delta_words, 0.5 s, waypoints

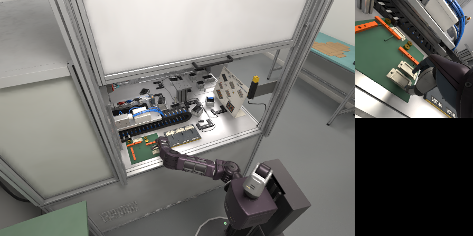R -143 1198 930, 1 100 -1, -36 1 93, 23, tips 13 15 104, 13 64 106, 5 37 62, -8 33 55, -18 33 50. Base. Camera 1252, 0 69 72, 100 0 0

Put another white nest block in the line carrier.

R right 2 down 36 near 3 cw 1t500500500i500500500m501500500r500500500l500500501 B500500500
